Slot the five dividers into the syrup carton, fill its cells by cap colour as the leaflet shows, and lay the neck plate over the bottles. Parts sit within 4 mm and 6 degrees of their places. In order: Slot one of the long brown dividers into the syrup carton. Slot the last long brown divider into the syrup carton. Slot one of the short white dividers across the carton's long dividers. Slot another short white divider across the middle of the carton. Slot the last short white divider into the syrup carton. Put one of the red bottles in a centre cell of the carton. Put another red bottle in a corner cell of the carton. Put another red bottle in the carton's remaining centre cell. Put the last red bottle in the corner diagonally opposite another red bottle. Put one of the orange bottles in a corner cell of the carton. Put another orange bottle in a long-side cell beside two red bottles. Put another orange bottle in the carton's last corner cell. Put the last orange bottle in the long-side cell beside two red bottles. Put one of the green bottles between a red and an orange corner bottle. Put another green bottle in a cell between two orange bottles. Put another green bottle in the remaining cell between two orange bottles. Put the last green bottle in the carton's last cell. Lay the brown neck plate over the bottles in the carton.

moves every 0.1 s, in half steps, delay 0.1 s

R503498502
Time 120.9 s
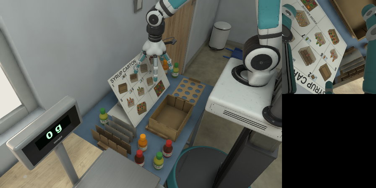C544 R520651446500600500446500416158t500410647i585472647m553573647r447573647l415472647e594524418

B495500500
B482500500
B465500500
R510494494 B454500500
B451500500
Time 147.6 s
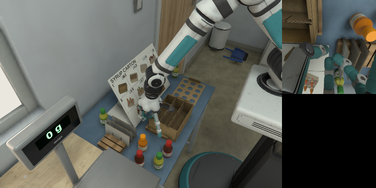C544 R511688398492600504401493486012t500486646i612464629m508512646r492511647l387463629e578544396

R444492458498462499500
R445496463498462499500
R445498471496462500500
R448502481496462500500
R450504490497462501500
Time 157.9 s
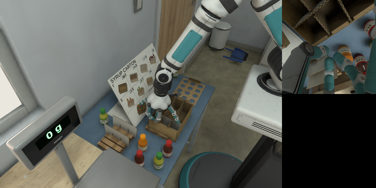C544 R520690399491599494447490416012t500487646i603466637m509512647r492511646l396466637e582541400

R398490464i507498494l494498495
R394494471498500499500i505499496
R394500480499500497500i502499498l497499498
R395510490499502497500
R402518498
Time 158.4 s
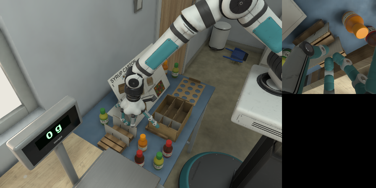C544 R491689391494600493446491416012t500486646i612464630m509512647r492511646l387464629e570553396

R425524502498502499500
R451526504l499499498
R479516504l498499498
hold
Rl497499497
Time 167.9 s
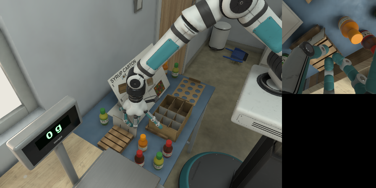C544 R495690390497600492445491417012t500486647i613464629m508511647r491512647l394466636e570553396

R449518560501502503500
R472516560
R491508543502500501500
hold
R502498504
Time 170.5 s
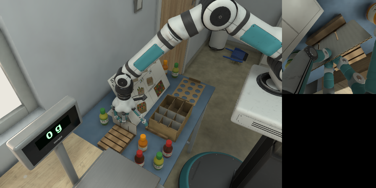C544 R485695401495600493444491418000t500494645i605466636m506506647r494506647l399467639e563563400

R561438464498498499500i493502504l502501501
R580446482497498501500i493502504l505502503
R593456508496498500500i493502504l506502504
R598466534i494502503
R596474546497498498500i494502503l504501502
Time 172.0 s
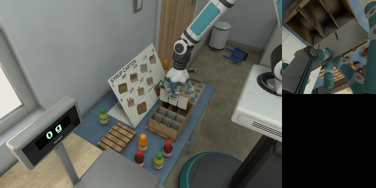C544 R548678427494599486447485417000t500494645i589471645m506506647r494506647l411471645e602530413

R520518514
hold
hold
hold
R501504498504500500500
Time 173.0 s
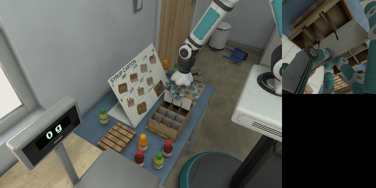C544 R553685431494599490447488416000t500494645i589471645m506506647r494506648l411471645e599532416

R503544499
R504548500
R503548502
R503546502
R503540499
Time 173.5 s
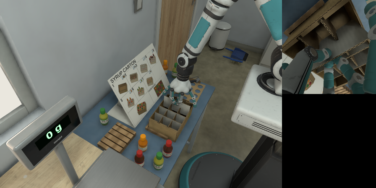C544 R553697431494599490447488416000t500494645i589471645m506507647r494507648l411471645e589540421

R503532499t500516489m489486489r511486489
R503518499t500506497m496495497r504495497
Rt500499500m500501500r500501500
R502498501
Rt500499499m500500499r500500499
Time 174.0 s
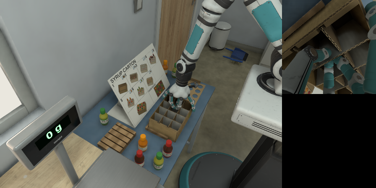C544 R553704431494599490447488416002t500493646i589471645m506508648r494508648l411471645e584545423

Rm500500499r500500499
Rt500497499m501502499r499502499
Rt500496500m502503500r498503500
Rt500496500m502502500r498503500
Rt500499500
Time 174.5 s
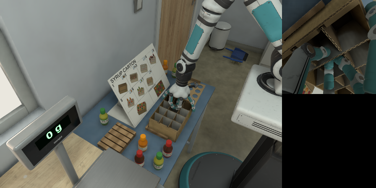C544 R553704431494599490447488416007t500489645i589471645m508510647r493510647l411471645e584545423

Rt500501500r497502500
Rm502502500
Rr496502501
hold
Rr496502502
R502496501m503502501
R503480499r495502502
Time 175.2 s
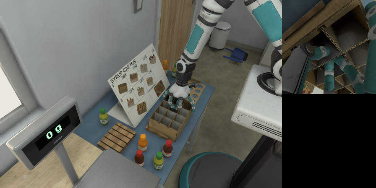C544 R553704431494599490447488416009t500489645i589471645m508511646r492511646l411471645e584545423

R503462499m503501502
R504454500t500499501i508497496m500500501r500501500l492498496
R504458500t500498501i513496493m498499500r502500499l487496492
R503476502t500498501i513496492r503499499l482494488
R502492501t500498501i513496491m498499499l487496491
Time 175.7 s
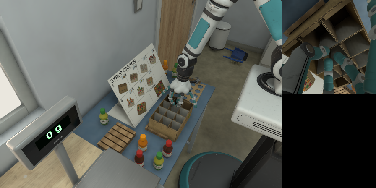C544 R553696431494599490447488416014t500488646i595469642m510512648r489513648l405469642e590539420

Ri511496492r502499499l489496491
Ri508497494l493498494
Ri506498495
Rl497499498
Rt500496501i501500499m502503501r498503501l499500500
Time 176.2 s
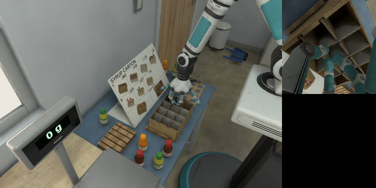C544 R553695431494599490447488416012t500486647i611464631m509512647r492512647l389464630e591538420

R502498501t500478506i494502505m513518506r487518506l507502506
Rt500451507i484505512m529540506r471540507l518506513
Rt500434500i477507514m538553500r462553500l524508515
Rt500450496i479507512m533546494r467545494l519506510
Rt500468492
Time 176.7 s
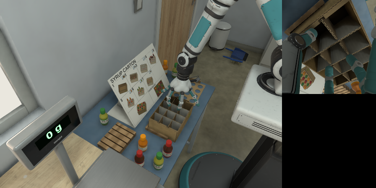C544 R553695431494599490447488416098t500441654i599468640m533545654r468545654l404469642e591538420

Rm509512495
hold
hold
Rt500501500
R499492509t500508500i497501500m498498500r502497500l503501500
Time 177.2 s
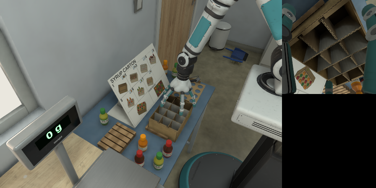C544 R553695431494599490447488416158t500409646i586472647m553572647r448572647l415472647e591538420

R496484523502500501500t500511500i493502500m496495500r504494500l506502500
R494472543503500499500t500512500i491503500m494492500r506492500l509503500
R490460561t500509500i490503500m494492500r506492500l510503500
R488452576503500499500t500507500i490503500m494492500r506492500l510503500
R488450581504500498500t500505500i490503500m494492500r506491500l510503500
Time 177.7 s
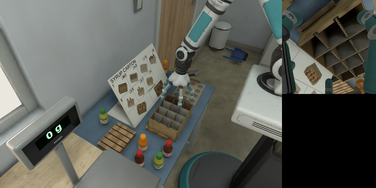C544 R551690439494599491447489416141t500423647i576475647m547564647r454564647l425475647e595536422

R488448581t500504500i490503500m494492500r506491500l510503500
R490448580t500505500i490503500m494492500r506491500l510503500
R490448580503500499500t500506500i490503500m494492500r507491500l510503500
R489448582t500507500i490503500m494492500r507491500l510503500
R489448582503502499500t500508500i490504500m494491500r507491500l510504500
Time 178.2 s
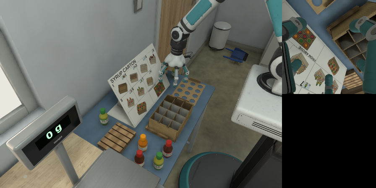C544 R547676461495600493447492416115t500431647i561480647m538553647r463551647l439480647e601534426

R489448582t500508500i490504500m494491500r507491500l510504500
R489450582501500498500t500509500i489504500m494491500r507491500l511504500
R489452582502500497500t500508500i489503500m493491500r507490500l511504500
R487454583504500498500t500509500i488503500m493490500r507490500l512504500
R484456583t500509499i488504499m493490499r507490499l512504499
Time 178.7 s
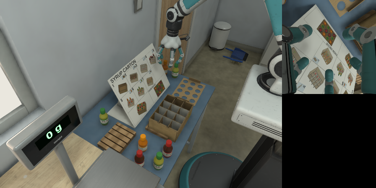C544 R543663483497600494446494416085t500444647i546485647m529540647r473538647l454485647e602536431

R485460586t500511499i488504499m493490499r507490499l512503499
R482462587503500499500t500511500i489504500m493490500r507490500l511503500
R481468588t500511500i489504500m493490500r507491500l511503500
R479474587503500499500t500511500i495502500m493491500r503496500l505502500
R476486588503500499500t500511501i495502500m497496500r503496500l505502500
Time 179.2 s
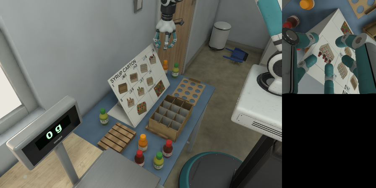C544 R538653506498600496446496416051t500460646i529491647m519526647r483523647l471490647e600543440

R472498588503500499500t500511501i496501500m497497500l504501500
R470516584503500499500t500501499i495501498m497496498r503496498l505502498
R469536577504500498500t500509495i485505493m491487493r509488493l515505493
R472556565t500504500i499500500m500499500r499500500l501500500
R477572551504500500500t500506499i495502498m497496498r503496498l505502498
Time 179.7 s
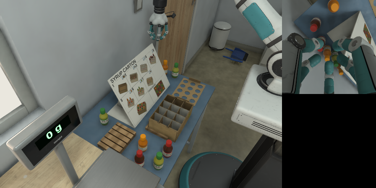C544 R530655529500600498446498416030t500472645i520493645m512517645r488517645l480493645e592562454

R483582537t500510496i488504494m493490494r507490494l511504494
R486588524t500500501i505499502m503504502r497504502l495499502
R490592517503500499500
R494592510
R496578502i505498502l495498502
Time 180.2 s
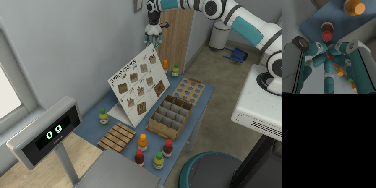C544 R525677539500600499446500416023t500478645i518494645m511515645r489515644l482494645e586585463

R500558500
R500534500
R503514499502500501500
R502502497
hold
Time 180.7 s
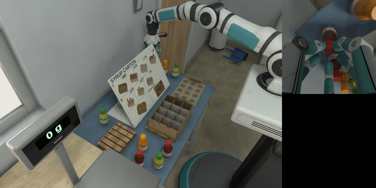C544 R524691540500600500446500416032t500476647i523493646m514519646r486519646l477493646e584595464

hold
R501510498
R502524497
R502532497500502500500
R501528498
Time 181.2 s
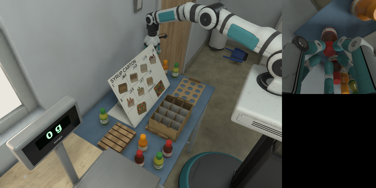C544 R524694539500600500446500416032t500476647i523493646m514519646r486519646l477493646e584596464

R501516498
hold
hold
Rt500504500i497501500m498498500r502498500l503501500
Rt500505500i496501500m497496500r503497500l504501500
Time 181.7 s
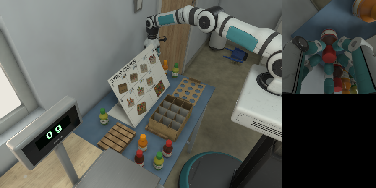C544 R524698539500600500445500416032t500476647i523493646m514519646r486519646l477493646e584599464

Rt500505500i495501500r503497500l505501500
Rt500505500i495501500m497496500r503496500l505501500
Rt500501500i495502500m498498500r502496500l505502500
Rt500502499i499501499r500499499l501501499
R502500497t500510495i487504493m492489493r507490493l512504493
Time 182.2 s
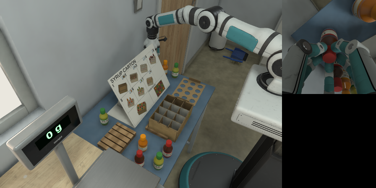C544 R524698539500600500445500416023t500481647i518494648m512516647r489516647l482494647e584599464

Rt500519489i476508484m485479484r514480485l523508484
Rt500523485i470510477m481473476r518475478l530510477
Rm482474477l529509478
Ri471509479l529509479
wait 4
R501496498
hold
hold
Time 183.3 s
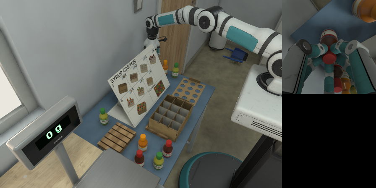C544 R524698539500600500445500416019t500483646i516495646m510515646r490515645l483495645e584599464

R502496497
hold
R501492498
R503466499
R505436499
R517406494
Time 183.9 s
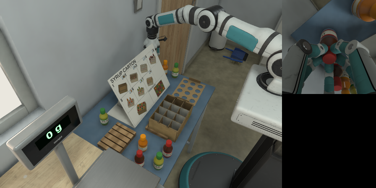C544 R524696539500600500445500416019t500483646i517495646m510515646r490515645l483495645e584597464

R532396489
R546398476500502500500
R559412458
R565432436498502499500
R563450419498502499500
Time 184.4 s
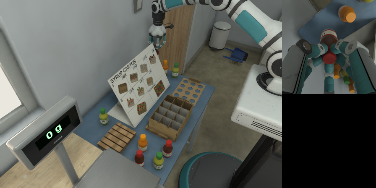C544 R533672534500600501445501417019t500483646i516495646m510515646r490515645l483495645e591569459

R555466405498502499500
R548476398498502499500
R542486392498502499500
R536492391500502500500r518476480l528508480
R530496388500502500500
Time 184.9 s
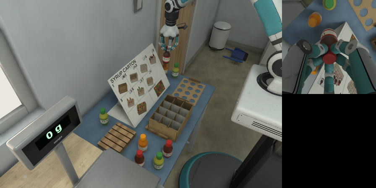C544 R547664510500600501443500418019t500483646i516495646m510515646r490515645l483495645e601544443

R526500388498502499500
R520502387498502499500
R515504386498502499500
R513508387498502499500
R510510388
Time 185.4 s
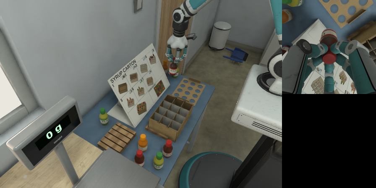C544 R553664480500600501441501419019t500483646i516495646m510515646r490515645l483495645e607532427

R505512387497502501500
R501512387
R495514389500502500500
R491516388500502500500
R485520390497502501500
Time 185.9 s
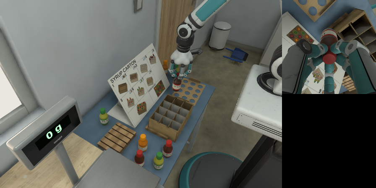C544 R554668450500600501440501420019t500483646i516495646m510515646r490515645l483495645e609527414

R483522398497504501500
R482520420
R483514446499504502500
R492506474
R500500493
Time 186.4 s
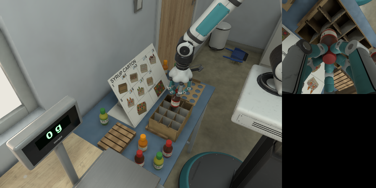C544 R550674426500600501438501422019t500483646i516495646m510515646r490515645l483495645e605527407

hold
hold
hold
hold
R502498504
hold
